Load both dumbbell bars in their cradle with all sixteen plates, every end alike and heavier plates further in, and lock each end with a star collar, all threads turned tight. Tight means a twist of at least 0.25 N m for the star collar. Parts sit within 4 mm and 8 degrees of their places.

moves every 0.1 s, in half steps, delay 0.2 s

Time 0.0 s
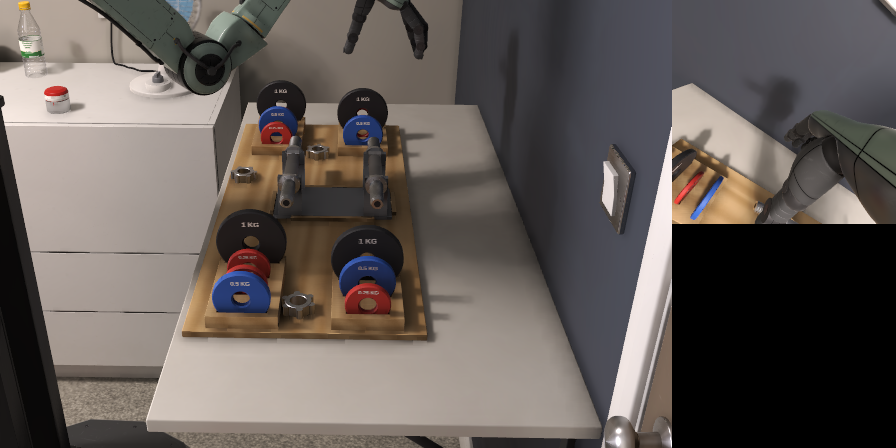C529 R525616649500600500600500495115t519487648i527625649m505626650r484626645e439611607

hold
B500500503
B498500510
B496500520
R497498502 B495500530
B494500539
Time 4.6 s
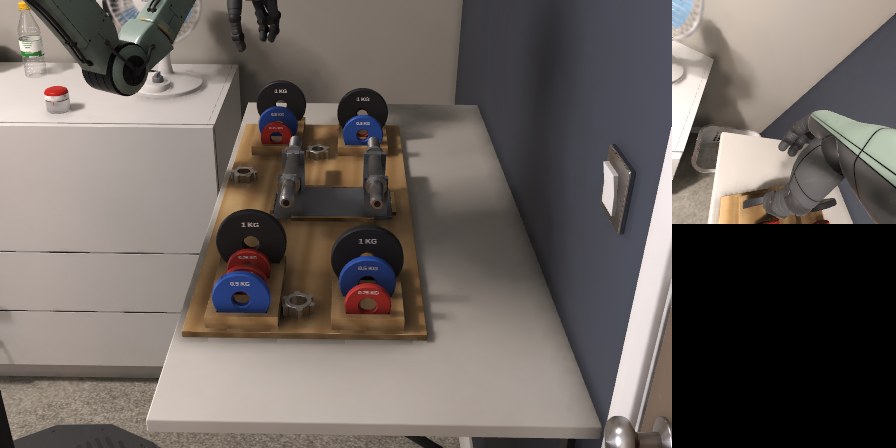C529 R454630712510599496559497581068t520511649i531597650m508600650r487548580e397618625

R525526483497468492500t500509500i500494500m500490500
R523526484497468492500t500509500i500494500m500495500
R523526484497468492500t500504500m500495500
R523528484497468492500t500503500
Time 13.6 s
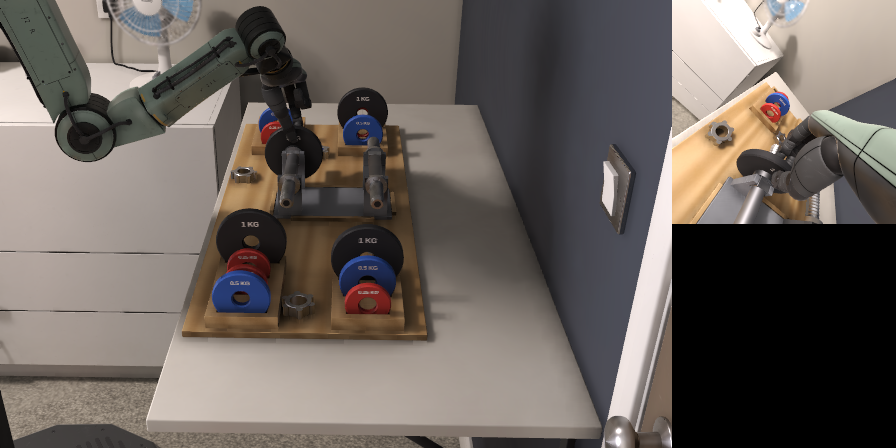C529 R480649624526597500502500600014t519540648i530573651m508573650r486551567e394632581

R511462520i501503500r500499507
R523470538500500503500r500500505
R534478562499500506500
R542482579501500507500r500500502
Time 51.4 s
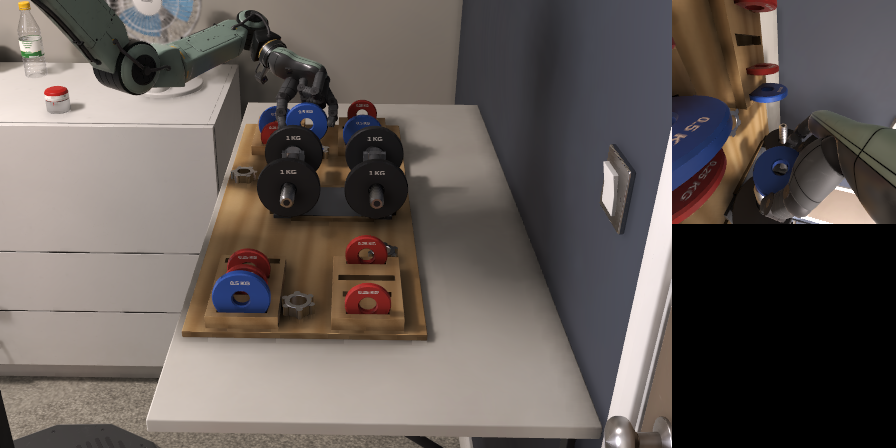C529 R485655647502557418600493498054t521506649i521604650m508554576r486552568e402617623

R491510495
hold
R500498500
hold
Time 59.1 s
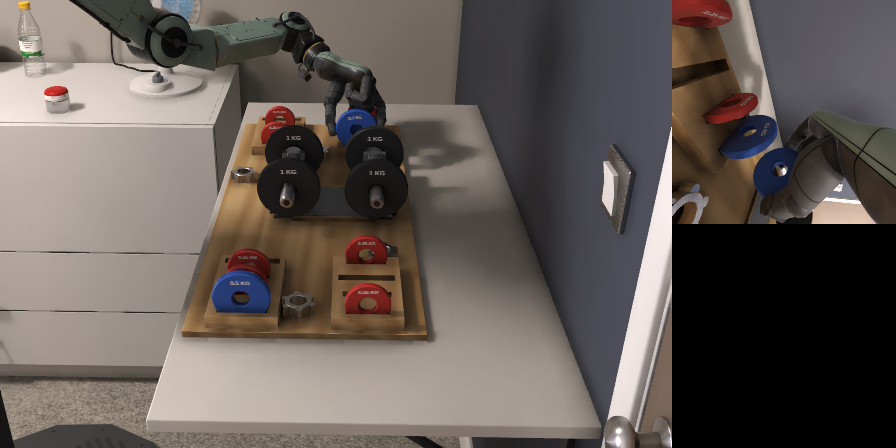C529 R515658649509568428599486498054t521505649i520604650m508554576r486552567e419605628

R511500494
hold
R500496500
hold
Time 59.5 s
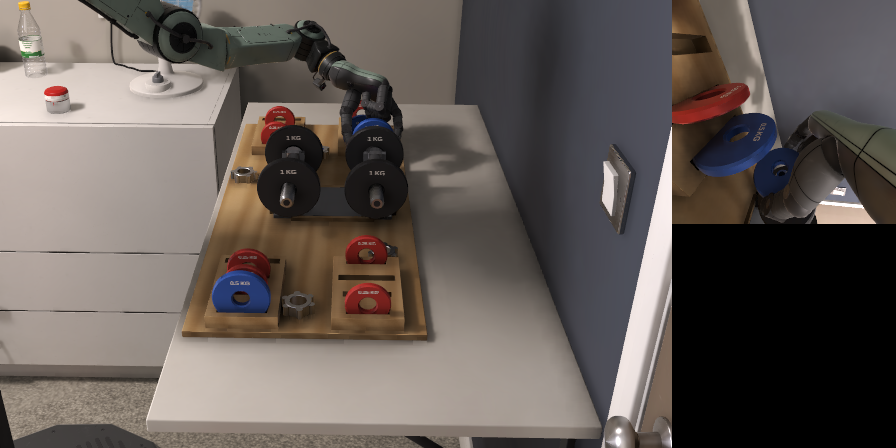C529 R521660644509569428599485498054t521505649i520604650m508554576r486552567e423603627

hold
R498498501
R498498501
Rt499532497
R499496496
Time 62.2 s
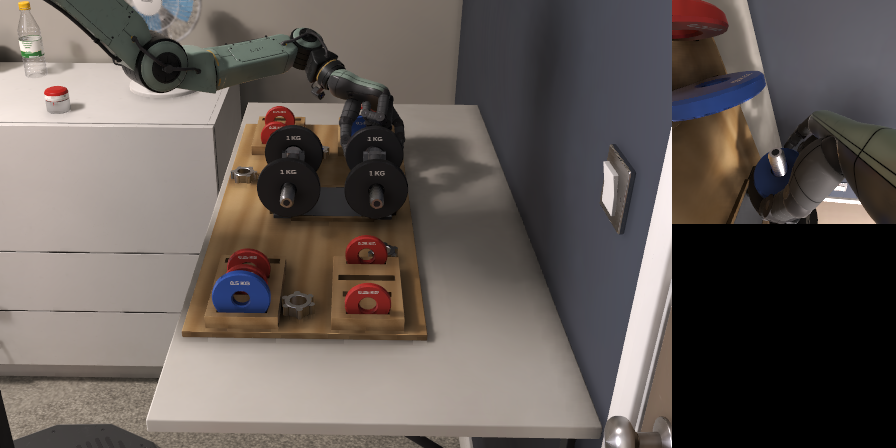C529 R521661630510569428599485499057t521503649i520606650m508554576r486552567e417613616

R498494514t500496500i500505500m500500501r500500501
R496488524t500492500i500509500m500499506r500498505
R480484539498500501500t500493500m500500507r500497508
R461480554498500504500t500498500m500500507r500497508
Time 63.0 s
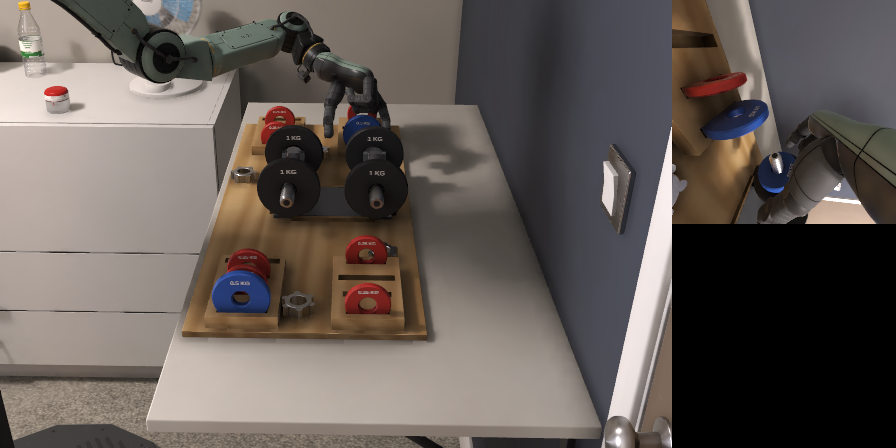C529 R513656643508568427599487499069t520496649i520615650m508553585r487548577e415611623

R411502553495502509500m500500501
R411508548495500509500
R411514548495500509500
R414522546495502509500
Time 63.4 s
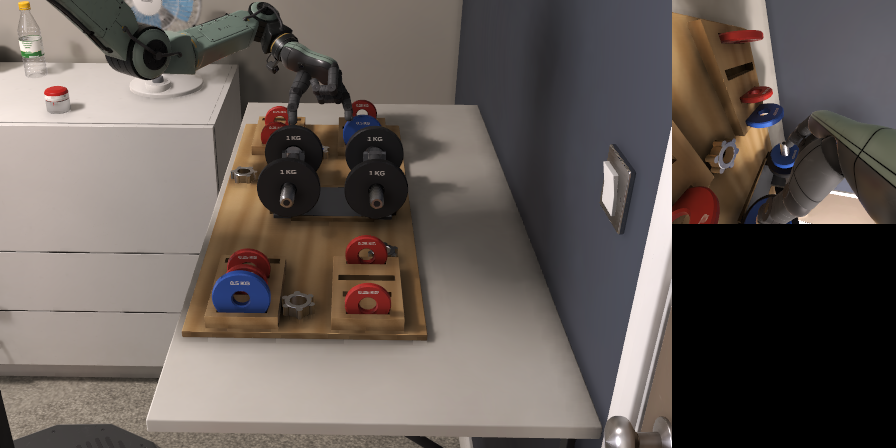C529 R491655657504565424600493499068t520497649i520615650m508552589r487548579e408611629

R424530543495502509500
R441538535496502508500
R465542520498502504500
R483544508
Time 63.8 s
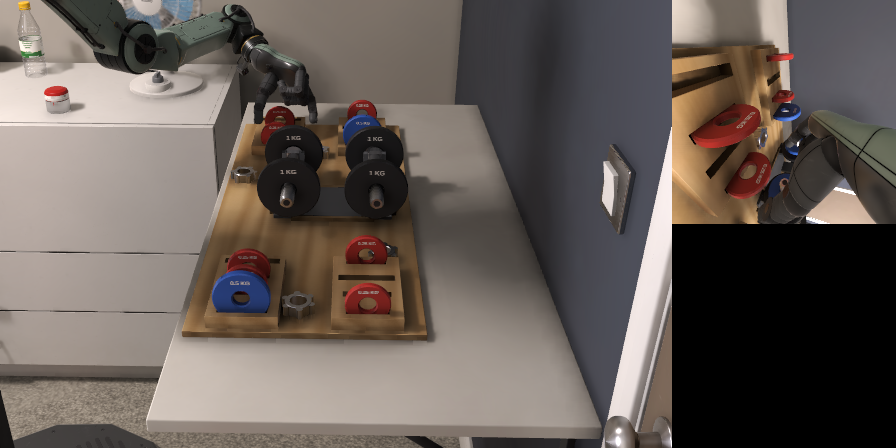C529 R473660667500562421600499499068t520497649i520615650m508552590r487548579e401611634

R494536502
R498526501
R500514500
hold
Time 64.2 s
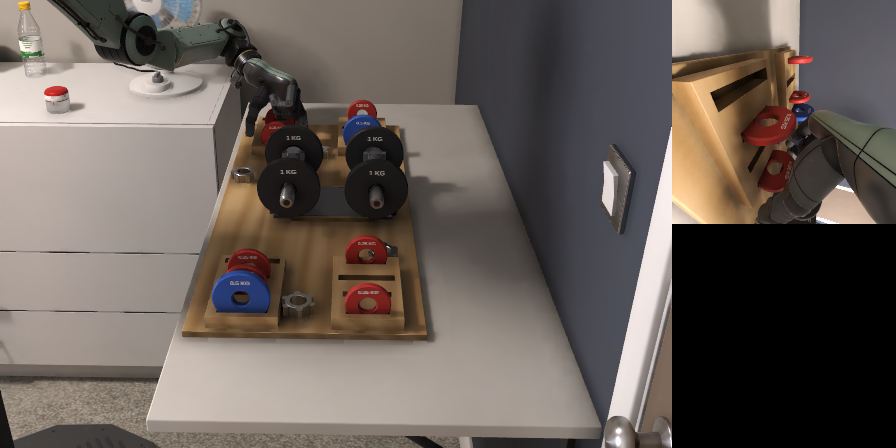C529 R469668668499561421600500498068t520497649i520615650m508552590r487548579e400608638

hold
hold
Rt500504500i500496500
Rt500505500i500495500
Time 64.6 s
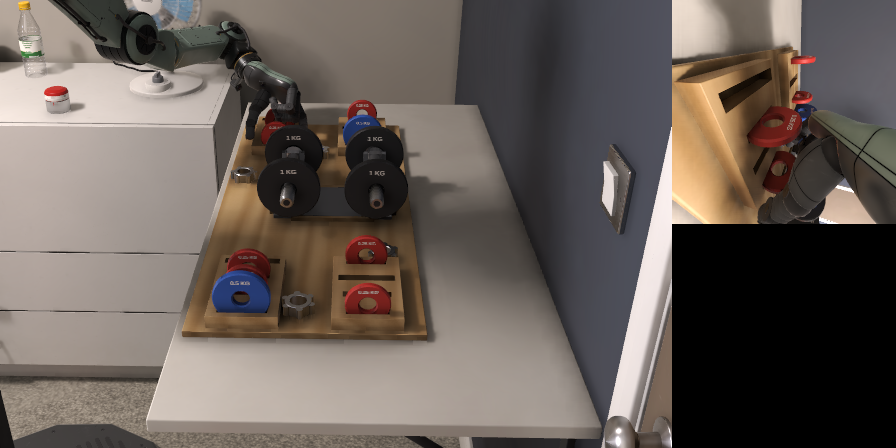C529 R469670668499562421600500498068t520497649i520615650m508552590r487548579e400608639

Rt500505500i500495500
Rt500505500i500495500
R500500500t499505500i500495500
Rt499505500i500495500
Rt500504500i500495500
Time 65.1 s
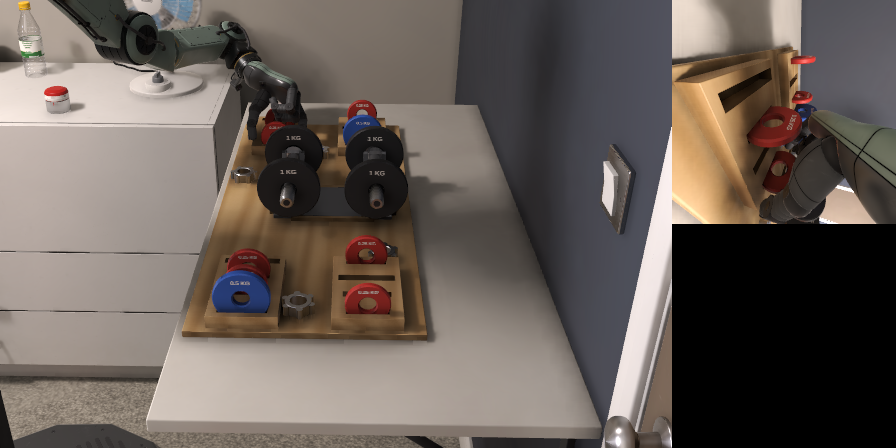C529 R469670669499562421600500498060t520502649i520610650m508552590r487548579e400608638

Rt500504500i500495500
Rt500504500i500495500
Rt500504500i500495500
Rt500504500i500495500
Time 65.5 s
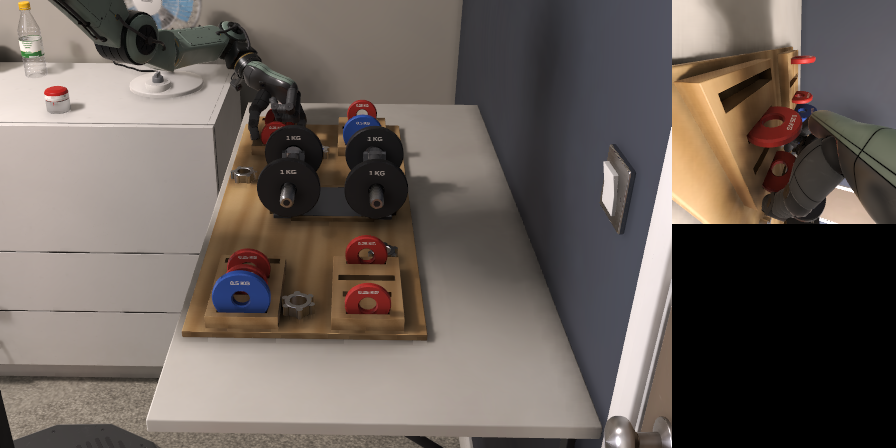C529 R469670669499562421600500498050t520508649i520602650m508552590r487548579e400608638

Rt500504500i500495500
Rt500504500i499500500
Rt500510499i500490499m500500499r500500499
R500500500t501521498i502479498m500499496r500500497
Rt502530496i504470495r500500496
R500494500m500500496
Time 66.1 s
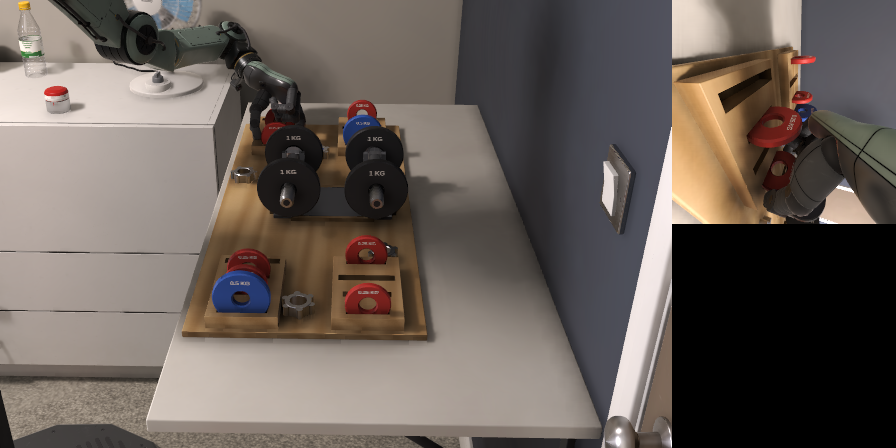C529 R469670669499562421600500498042t520513649i519597650m508552589r487548579e400608638

R500482500t502532495i504469494m500500496r500500497
R502468499m500500496r500500497
R502456499t501531494m500500496r500500497
R505456491m500500496r500501497
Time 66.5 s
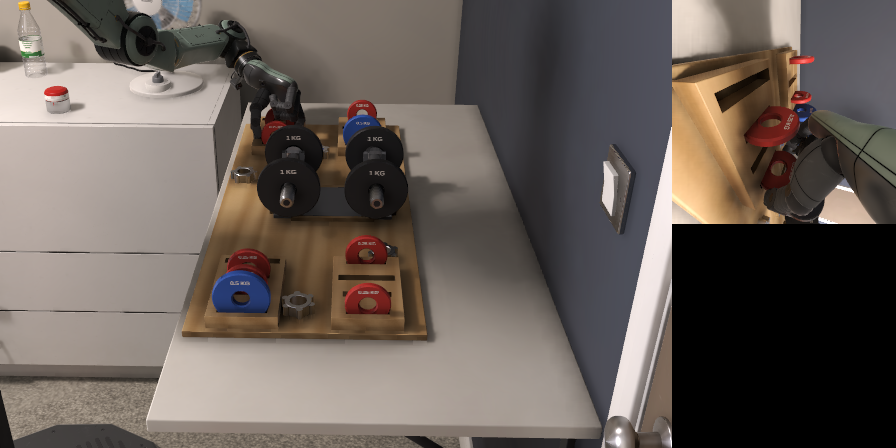C529 R469668669499562421600500498040t520515649i520596650m508552584r487548575e400608638

R511466476499500496500m500500496r500501497
R522480454498500494500
R535494431499500493500m500501498r500501497
R540502422499500493500
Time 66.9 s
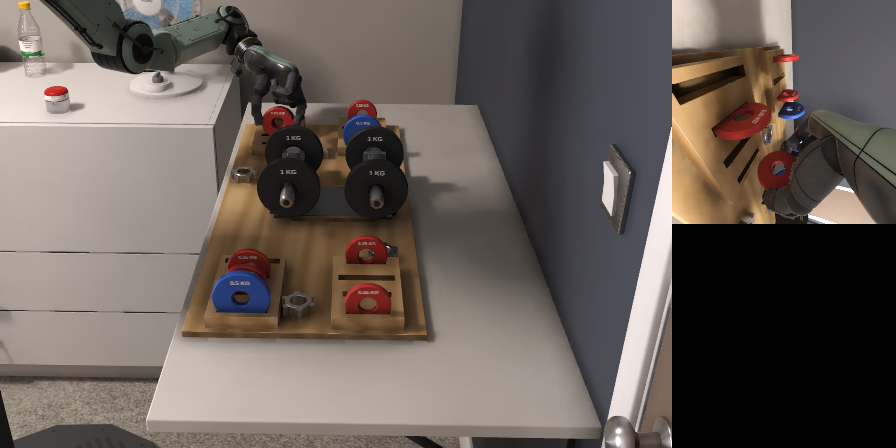C529 R471660666500562422600499499040t520515649i520596650m508552579r487549571e399612634

R536504426498500494500
R528504442m500501499r500502499
R518504465
R509502483499500498500
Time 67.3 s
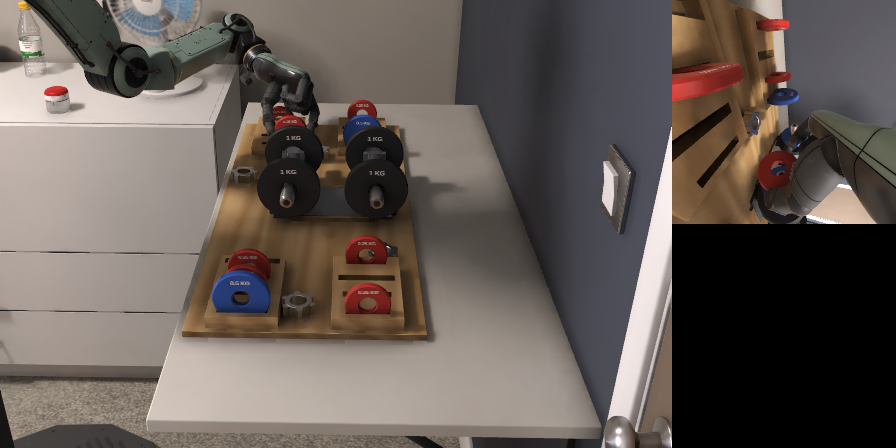C529 R479659650502562421600494498040t520515649i520596650m508553577r486550568e398619622

R504500492
hold
hold
hold
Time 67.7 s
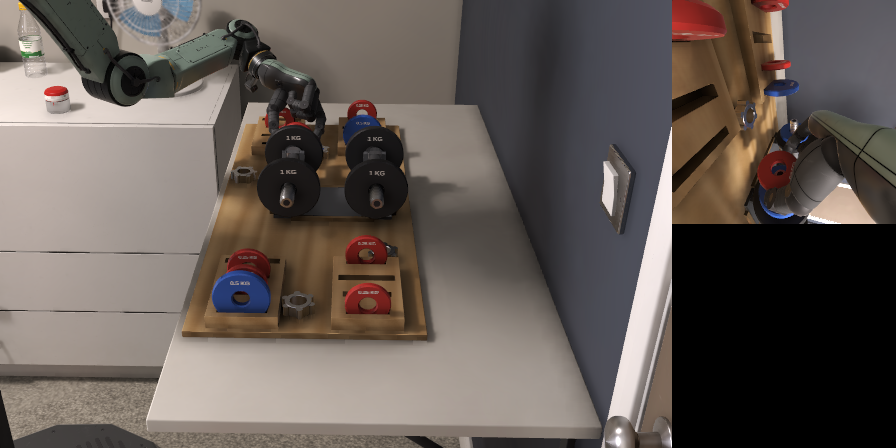C529 R481660645503561421600494498041t520515649i520596650m508554576r486552567e398621619

R498498491
R498498484
R498498478
R499498480
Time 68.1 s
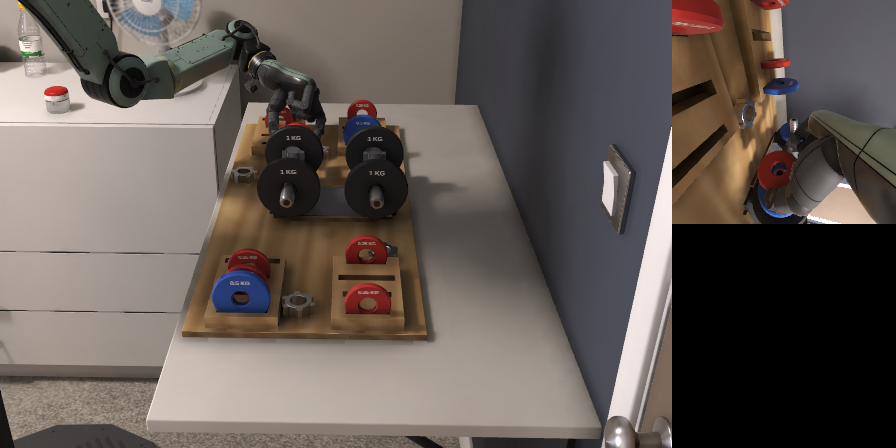C529 R481660644503561421600493499041t520515649i520596650m508554576r486552567e398622618

R500498487
hold
hold
hold
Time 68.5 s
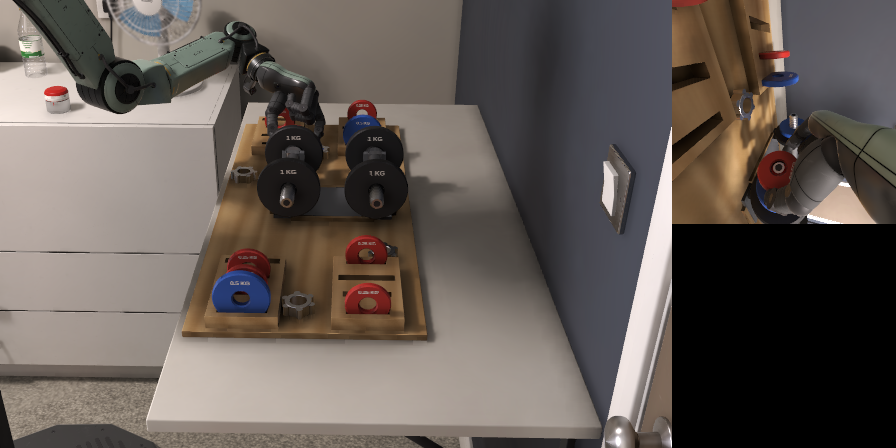C529 R481660640503561421600493499041t520515649i520596650m508554576r486552567e396623615

R501500494
R499500486
R499500476
R499500470
R500498474t503531495
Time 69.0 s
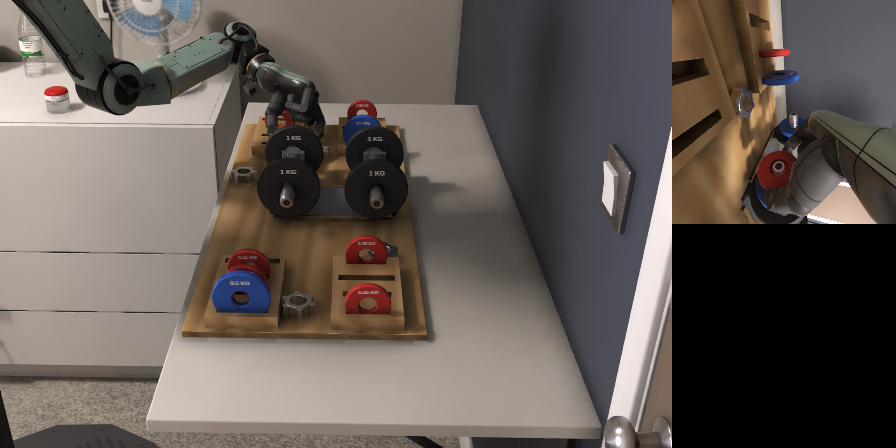C529 R481660639503561421600493499041t520515649i520596650m508554576r486552567e396624614

R500500484
R499500493
R500500497
hold
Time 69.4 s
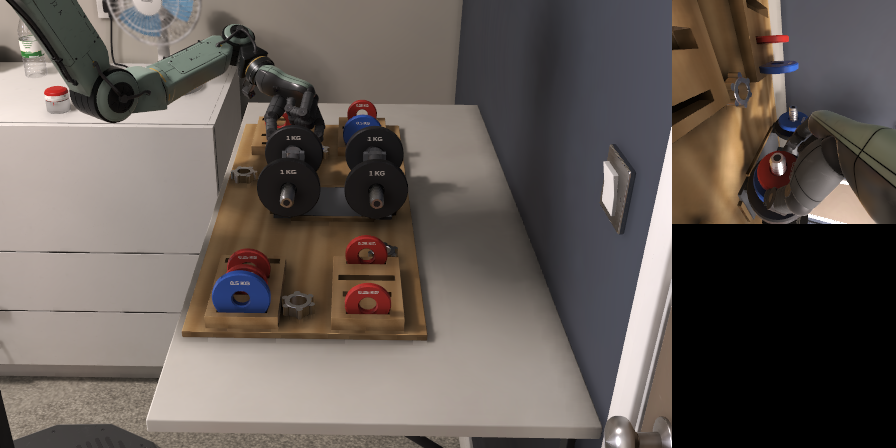C529 R481660634503561421600493499041t520515649i520596650m508554576r486552567e394626610

R500500497
Rt501524497i502476496
Rt500508499i500492499
R500500500t500499500i500501500
hold
R500498503
Rt500499500i500501500
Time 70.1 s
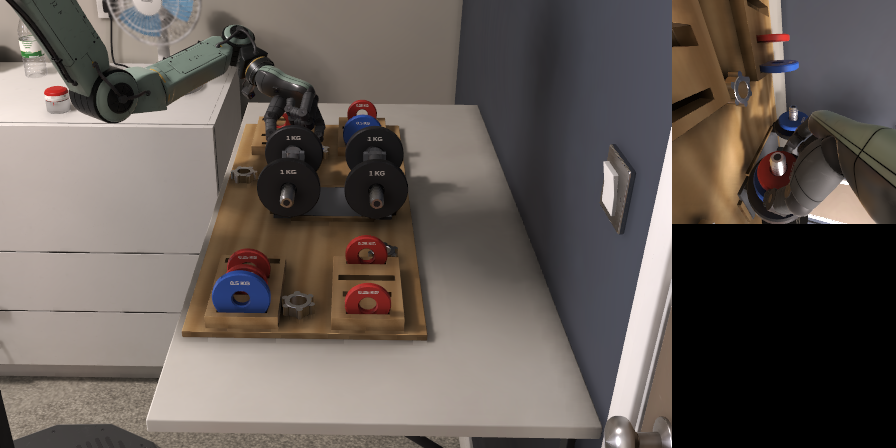C529 R481660633503561421600493499043t520513649i520597650m508554576r486552567e394626610

R501498504t500498500i500503500
R500494513t500494500i500507500m500499504r500498503
R502488522502500499500t499492500i500509500m500499508r500497507
R507488525504500499500t499491500i499510500m500498509r500497508
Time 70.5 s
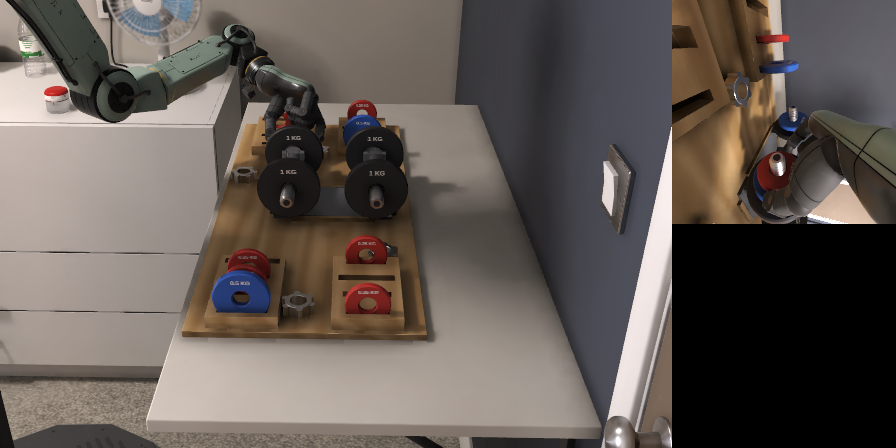C529 R481660634503561421600493498046t520511649i520599650m508554576r486552567e394626610

R513488526508500501500t499491500i499510500m500500507r500499507
R521486527518500501500t500493500i500508500m500500505r500500505
R528484526527500502500i500504500
R534482527531498501500m500500502r500500502
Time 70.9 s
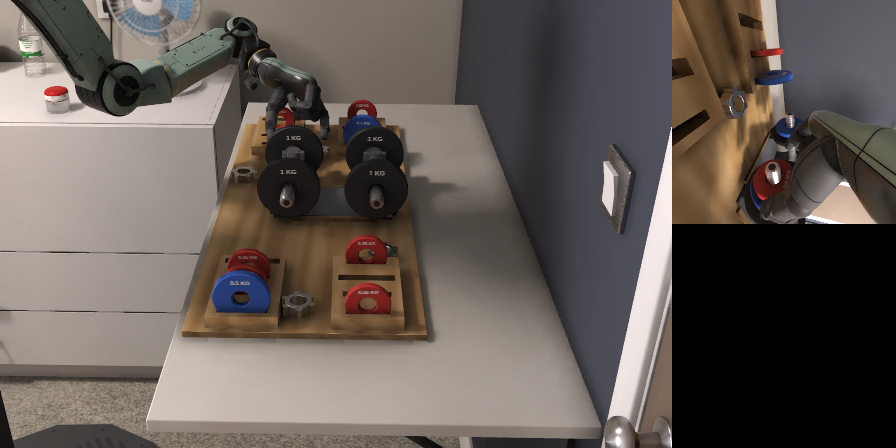C529 R483657639503564423600493498061t519501649i519611650m508552586r487549576e397624614

R537486527534498501500
R537488524534498501500m500500501
R537486521536498500500
R536488520537498501500
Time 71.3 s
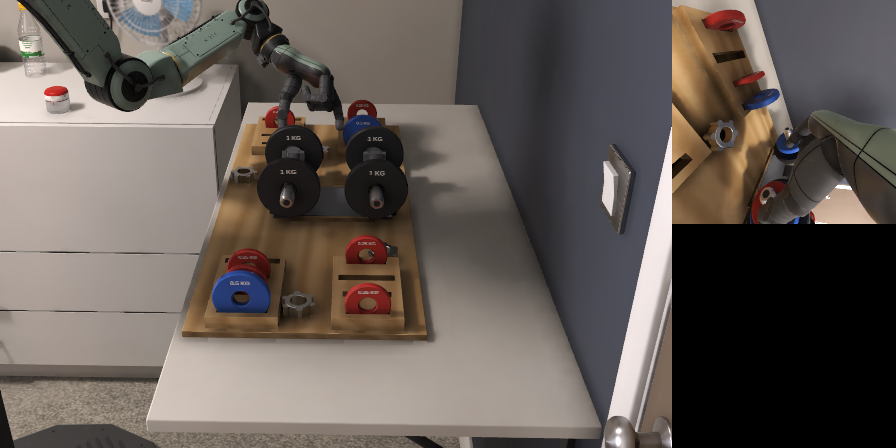C529 R489655645503578437600494498068t520497649i519615650m508552589r487549579e401622615

R535492515534500501500
R535492515534500501500
R534494517536498500500
R535496515536498500500
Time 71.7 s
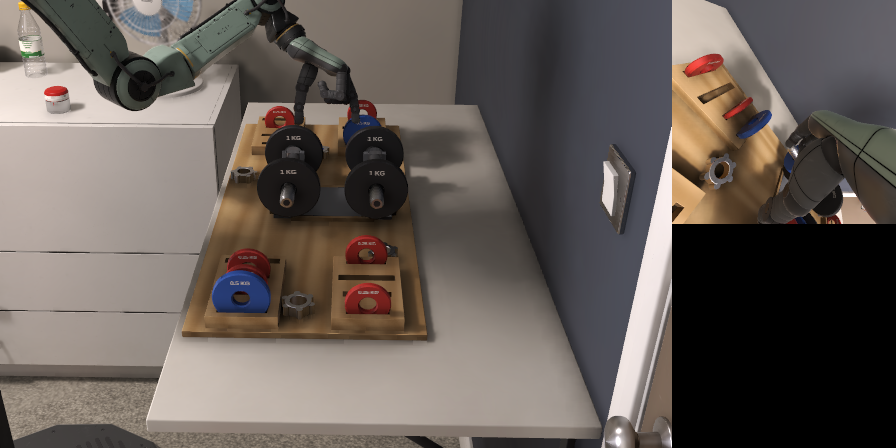C529 R498653652502593463600496497068t520497649i519615650m508552589r487549579e405621613

R534500514536498500500
R533502512536500500500
R531504514536500500500
R530508515534498501500
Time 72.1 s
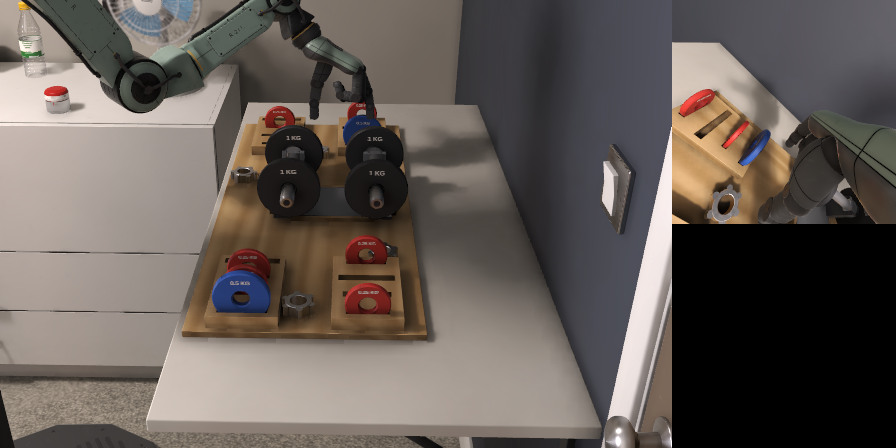C529 R506652657502599489600498498068t520497649i519615650m508552589r487549579e409621609

R527514514534498501500
R525520516536498500500
R521526514534500501500
R514528512526500500500
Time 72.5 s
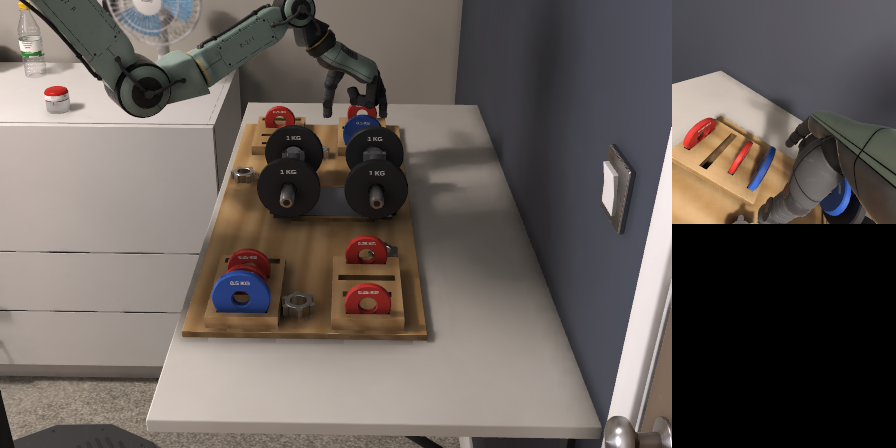C529 R512653661501599512600499498068t520497649i519615650m508552589r487549579e411621605

R510528510517500499500
R503536508510500500500
R501542504
R500538503
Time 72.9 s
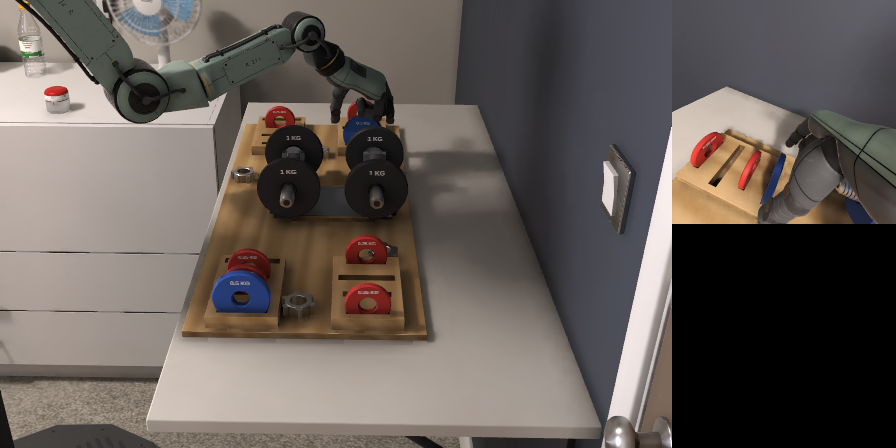C529 R516659665500594534600500498068t520497649i519615650m508552589r487549579e411622601

R500528500
R500516500
hold
hold
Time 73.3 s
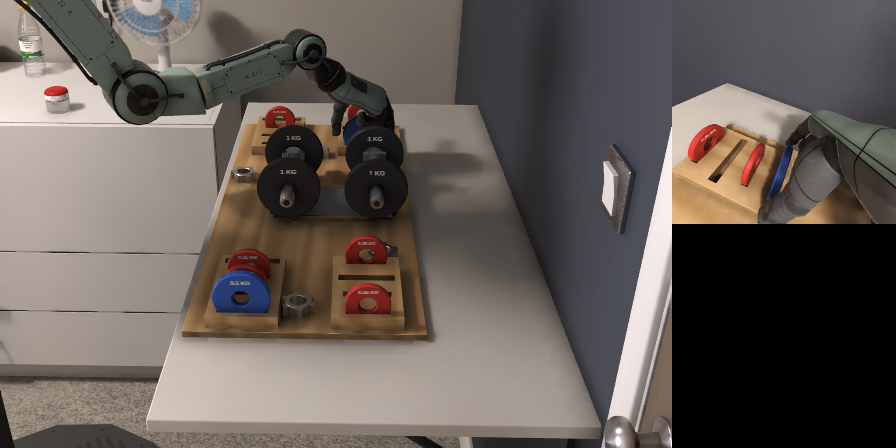C529 R517667666500593536600500499068t520497649i519615650m508552589r487549579e411622601

hold
Rt500501500
Rt500505500i500496500
hold
Rt500504500
Rt500504500i500497500
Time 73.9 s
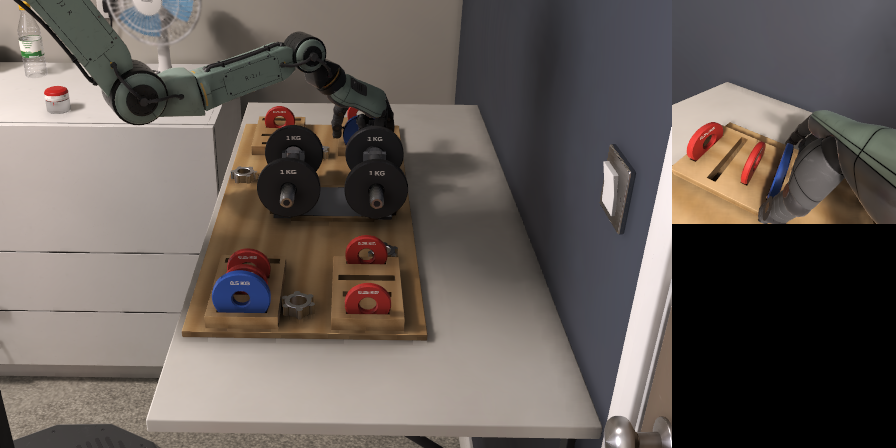C529 R517668666500593536600500498063t520500649i519613650m508552589r487549579e411622601

Rt500504500i500497500
Rt500501500i500497500
Rt500499500i500497500
Ri500497500
Ri500496500
hold
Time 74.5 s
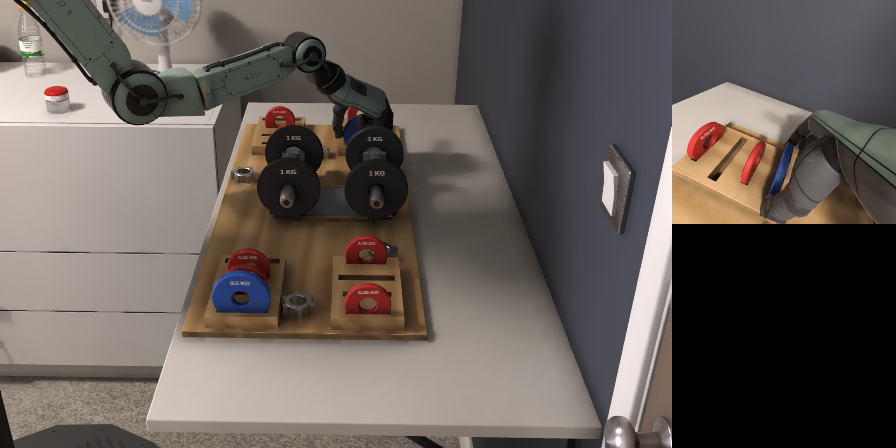C529 R517668666500593536600500498058t520503649i519608650m508552589r487549579e411622601

Rt500505500
Rt500517500i501486500m500500497r500500498
Rt501528499i502474498m500500496r500500496
R499496498t501530498i503470497
R500486500t501532498i503469497m500500496r500500497
R502474499t502532497m500500496r500500497
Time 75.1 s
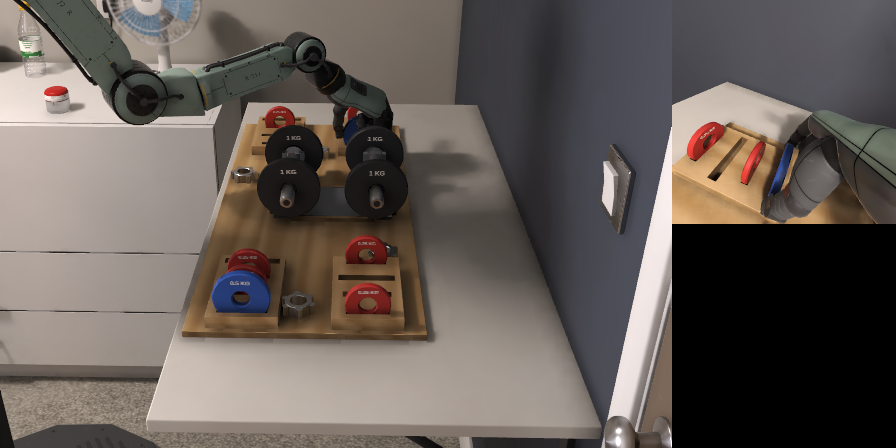C529 R517668666500593536600500498054t520505649i519604650m508552586r487549576e411622601

R500452497m500500496r500500497
R498436491m500500496r500501497
R497426474i503468496m500500496r500501497
R495424453
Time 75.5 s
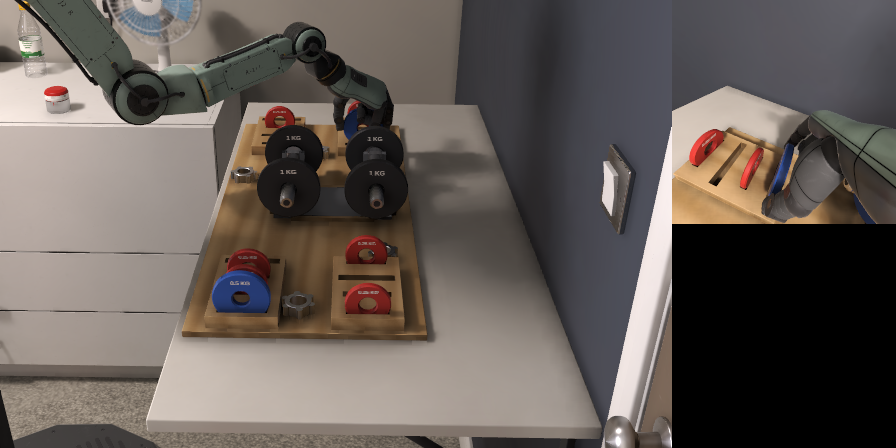C529 R517661665500593536600500498053t519506649i520604650m508552581r487549573e411622601

R492428432m500501497r500501497
R491434421500500500500
R490442413
R492448409502498499500i502469497m500501499r500501498
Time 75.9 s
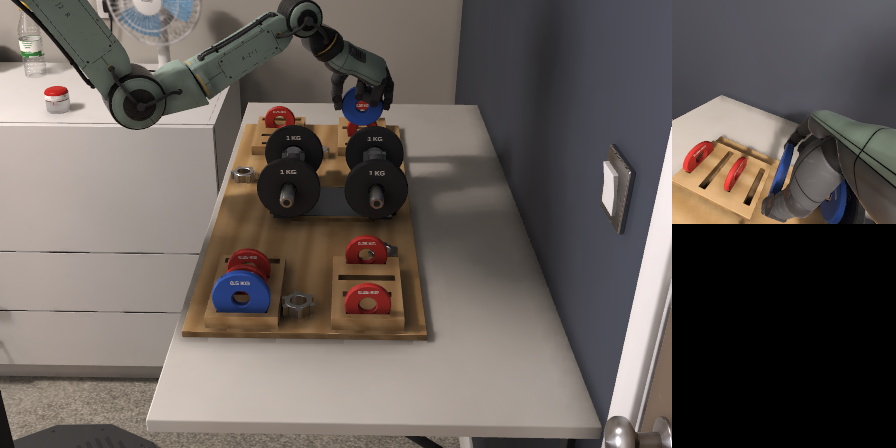C529 R515646654501593536600500498054t519506649i520604650m508553577r487550569e411623597

R494454405
R494458403499500498500
R494466400
R496474398
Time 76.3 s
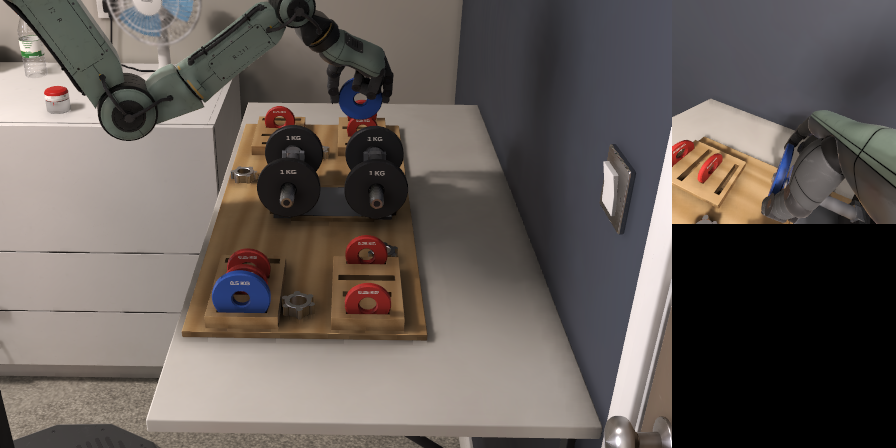C529 R514635634502593537600498498054t519506649i519604650m508554576r486551567e409625590

R497478397499500498500
R497482397
R500490398
R500496398500500500500
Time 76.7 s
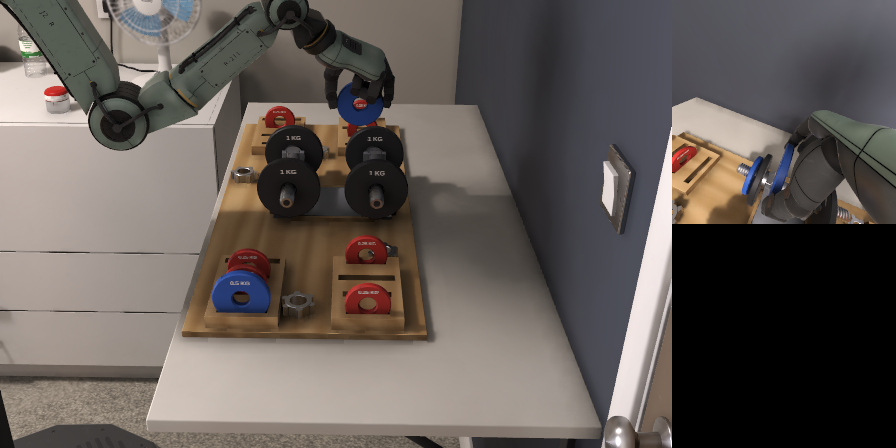C529 R513630611504593536600496498054t519506649i518604650m508554576r486551567e409626582

R502502396500500497500
R503510398
R503522401499500498500
R507530405
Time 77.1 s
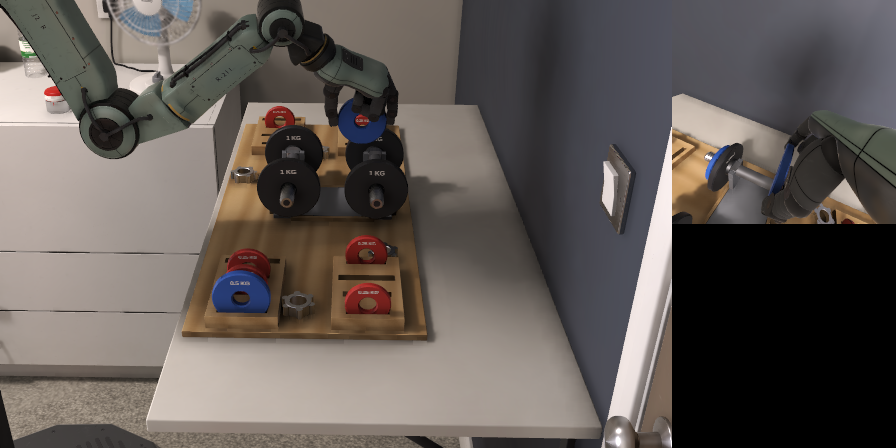C529 R513631588505593536600495498054t519506649i518604650m508554576r486551567e408626573

R510542413499500498500
R511550424
R512560447
R515564470499502498500
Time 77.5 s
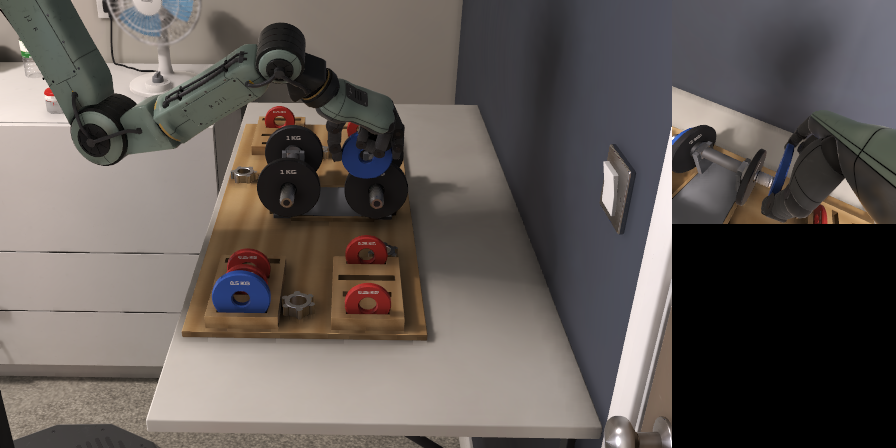C529 R515639568506593536600494499054t519506649i518604650m508554576r486551567e408626566

R515568493
R514564512498500497500
R510544515
R506524513
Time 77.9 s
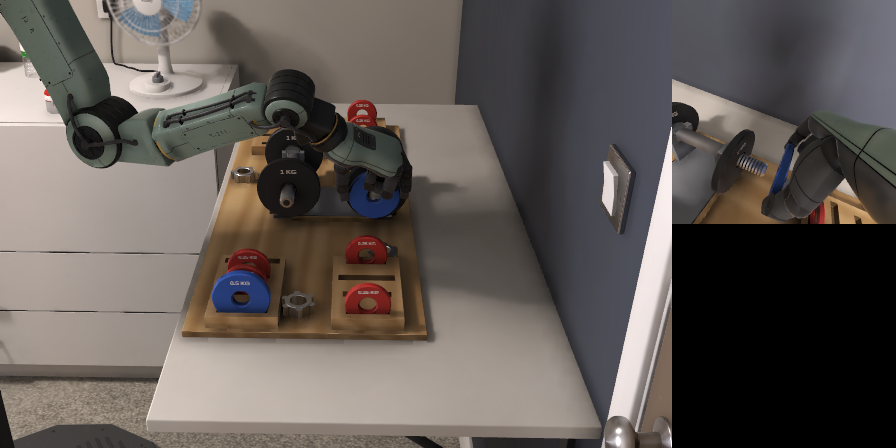C529 R519654562506593536600494499054t519506649i518604650m508554576r486551567e406626564

R502510509
hold
hold
R500496500
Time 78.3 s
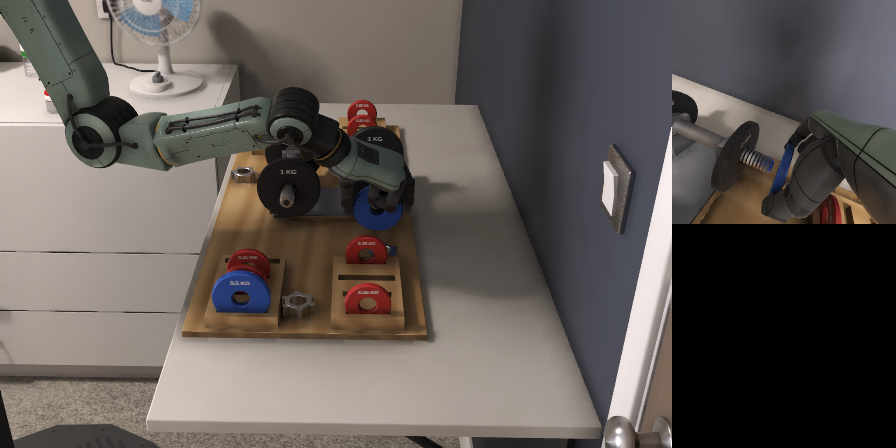C529 R520660565507593535600493499054t519506649i518604650m508554576r486551567e405627565

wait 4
R498496501
R498494501
hold
hold
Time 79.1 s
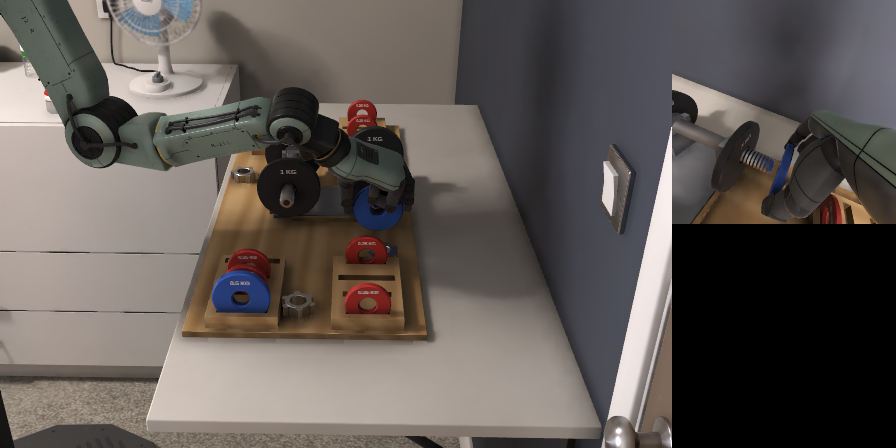C529 R520660565507593535600493499054t519506649i518604650m508554576r486551567e405627565

hold
R498498504
R497500510
R498498514
R500496516
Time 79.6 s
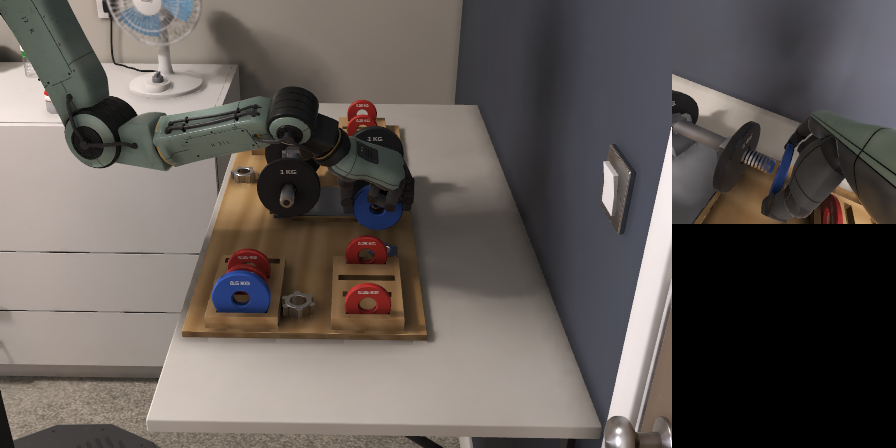C529 R520660565507593535600493499054t519506649i518604650m508554576r486551567e405627565

R500496516
R498498514
hold
hold
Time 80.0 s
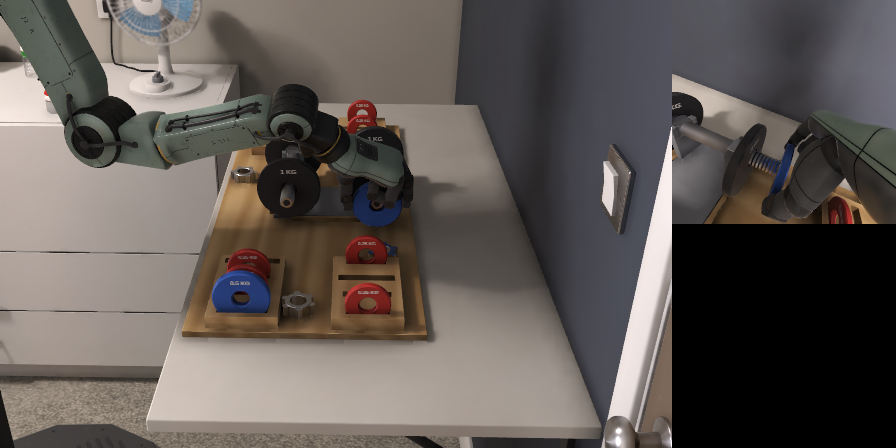C529 R520660569507593535600493499054t519506649i518604650m508554576r486551567e404628567

hold
R499496511
R499496524
R499496537
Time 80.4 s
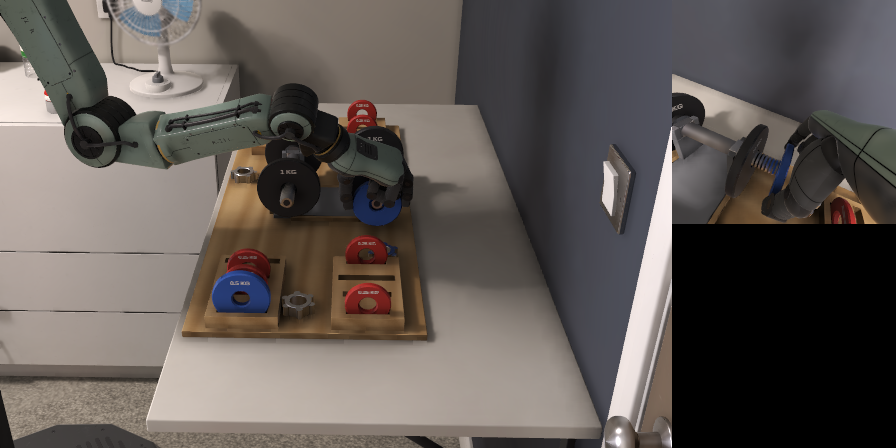C529 R520660570507593535600493499054t519506649i518604650m508554576r486551567e404628567

R501496543
R500496536
R499496524502500499500
R499496511
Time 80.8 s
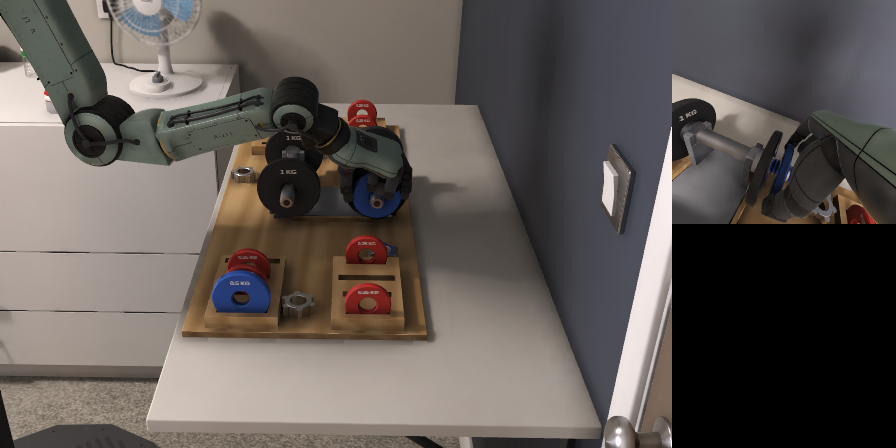C529 R520660578507593535600493499054t519506649i518604650m508554576r486551567e403628570

hold
hold
R500500500t502523499i503476499
R500498500t501508500i501492500
